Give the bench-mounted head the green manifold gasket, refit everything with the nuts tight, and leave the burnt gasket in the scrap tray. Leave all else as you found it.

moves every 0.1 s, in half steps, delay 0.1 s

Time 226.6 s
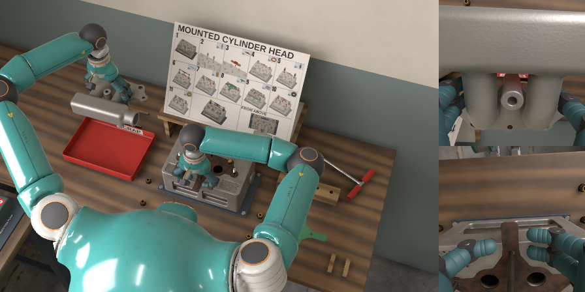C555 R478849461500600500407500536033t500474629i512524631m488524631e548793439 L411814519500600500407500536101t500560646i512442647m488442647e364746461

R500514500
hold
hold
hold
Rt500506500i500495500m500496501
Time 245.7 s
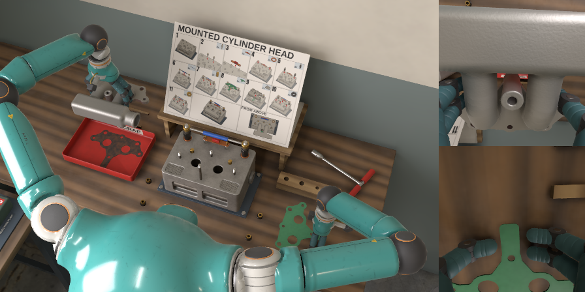C555 R569881433500600500465500406029t500477629i512523630m488523630e596784376 L412814517500600500407500536101t500560646i512442647m488442647e364746460

Rt500503500i500496500m500495500
Rt500503500i500495500m500495500
Rm500495500
Rt500503501i500496501m500496501
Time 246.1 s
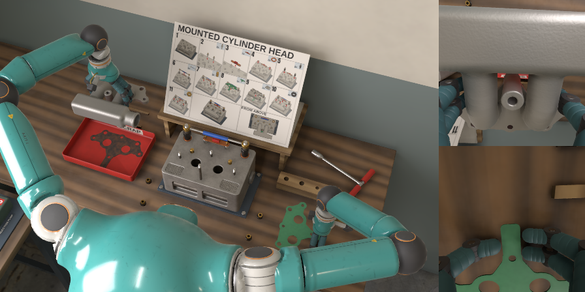C555 R569881433500600500465500406021t500480629i512518630m488517630e596784376 L412814518500600500407500536101t500560646i512442647m488443647e364746460

R499504496i500496501m500496501
Rt500503501i500496501m500496501
Rt500504500i500495500m500495500
Rt500499500i500495500m500500501
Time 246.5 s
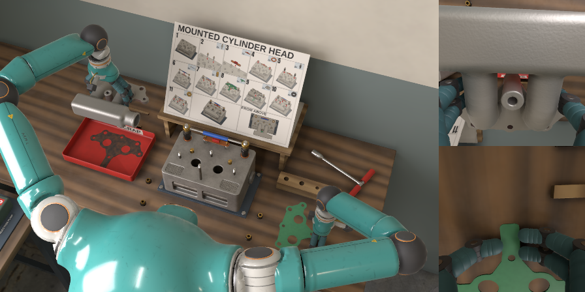C555 R569881433500600500465500406016t500481630i512514631m488514631e596784376 L412814517500600500407500536101t500560646i512442647m488443647e364746460

Rt500501499i500499499m500499499
Rt500504497i500497498m500497498
Rt500507497i500496498m500496498
R502502499m500495498
R502490499t500507497i500495498
R502474499m500494498
R500460500
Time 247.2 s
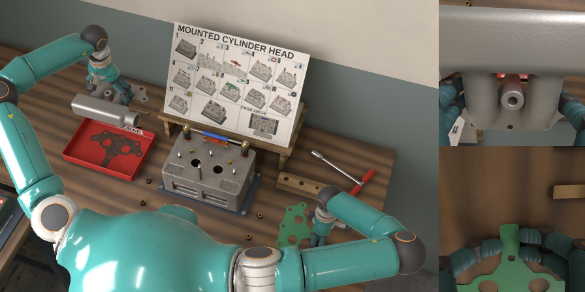C555 R569880433500600500465500406016t500482629i512514630m488514631e596783375 L412814518500600500407500536101t500560646i512442647m488443647e364746460

R499452498
R496446499500502500500
R487442504500504500500
R465440510500516500500
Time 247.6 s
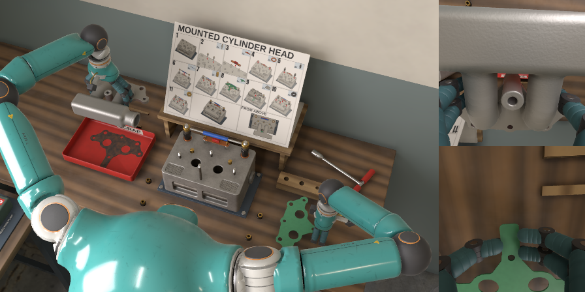C555 R568869433500600500464500407016t500481630i512514630m488514631e596777373 L412813517500600500407500536101t500560646i512442647m488443647e364746460

R444440516500528500500
R432440517498534501500
R426438519498534501500
R425438521500534500500
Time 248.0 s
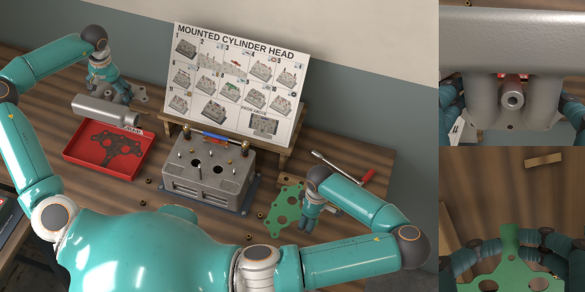C555 R556856436500600500446500416016t500481630i512514630m488514631e595776379 L412813518500600500407500536101t500560646i512442647m488443647e364746460

R425440521500536500500e487490556
R423442520500538500500
R423444520500536500500
R421446521501538502500
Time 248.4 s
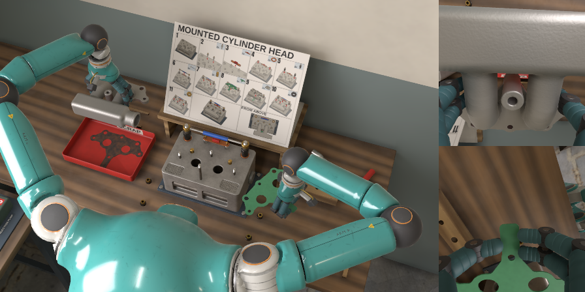C555 R539843441501600500426501433016t500481630i512514630m488514631e591774393 L412813518500600500407500536101t500560646i512442647m488443647e365746460

R419448521501538502500
R417450522501540502500
R415454522500540500500
R412460525500542500500e442480581
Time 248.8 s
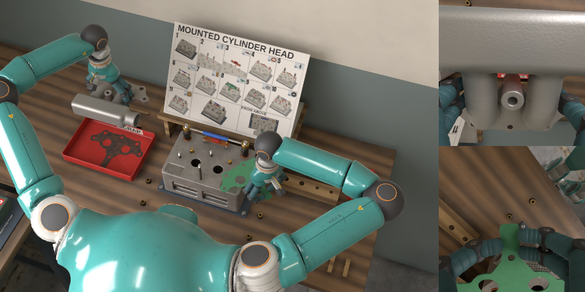C555 R521832446500600500410500457016t500481630i512514630m488514631e582772409 L412814518500600500407500536101t500560646i512442647m488443647e365746460

R409470524501542502500
R405480525501544502500
R407494524499544502500
R405500525501546502500
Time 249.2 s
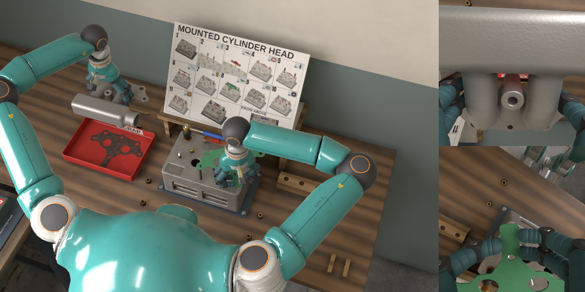C555 R501826452500600500401500487016t500481630i512514630m488514631e567770426 L412814518500600500407500536101t500560646i512442647m488443647e365746460

R403500526500546500500
R405500525500544500500e413492554
R410502521501542502500e419490544
R426502517502534501500
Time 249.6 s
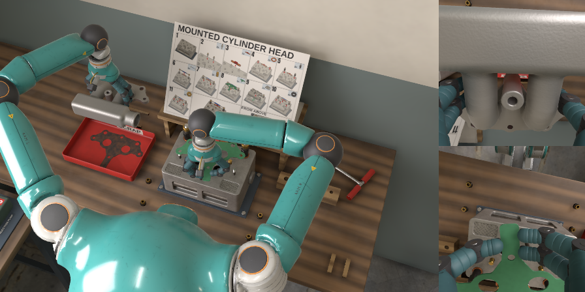C555 R481826457501600499402501520016t500481630i512514630m488514631e549769438 L412814518500600500407500536101t500560646i512442647m488443647e365746460

R448500513502524501500
R473498508501514502500
hold
hold
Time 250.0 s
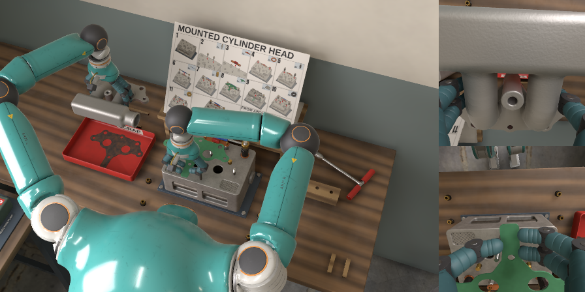C555 R471827460500600499407500536016t500481630i512514630m488514631e542769440 L412813518500600500407500536101t500560646i512442647m488443647e364746460

hold
R513500502502500499500
R527502507m500493496
R531502506
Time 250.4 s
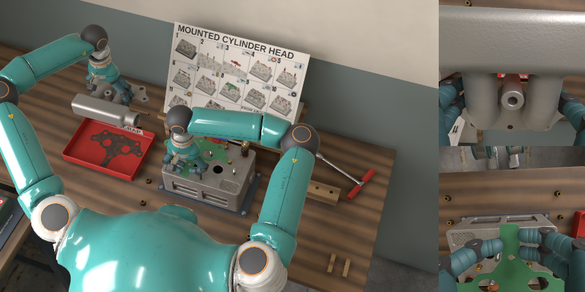C555 R473827461500600500407500536016t500481630i512514630m488514631e545769440 L412814518500600500407500536101t500560646i512442647m488443647e364746460

R526502505
R518504503
R509508502
R504512499
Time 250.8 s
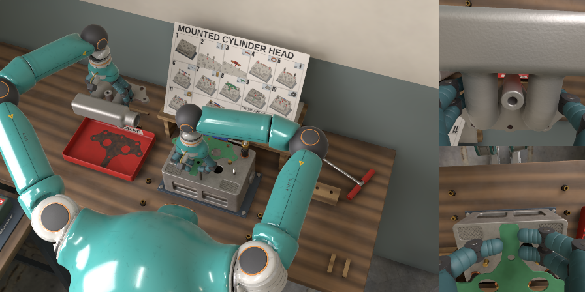C555 R478828462500600500407500536016t500481630i512514630m488514631e548770438 L412814518500600500407500536101t500560646i512442647m488443647e364746460

R502514499
R500516500
R500514500
R499510498
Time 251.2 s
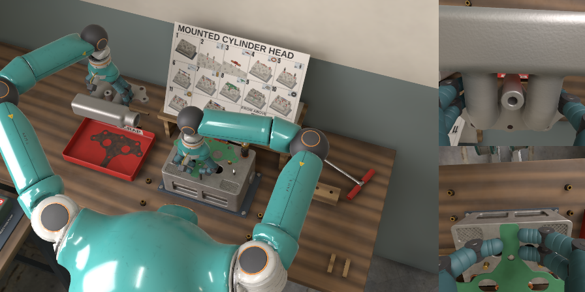C555 R478831462500600500407500536016t500481630i512514630m488514631e548772439 L412814518500600500407500536101t500560646i512442647m488443647e364746460

hold
hold
hold
R500516500
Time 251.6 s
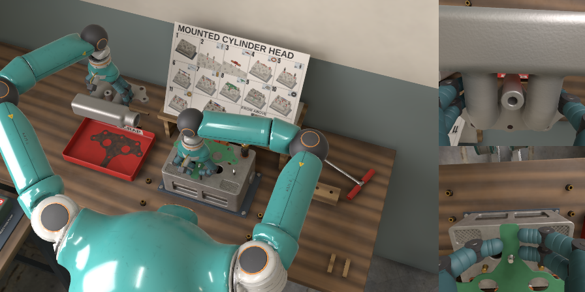C555 R478832462500600500407500536016t500481630i512514630m488514631e548772439 L412813518500600500407500536101t500560646i512442647m488443647e364746460

R500534500501502498500
R501542498
R499536498
R499530498502500499500
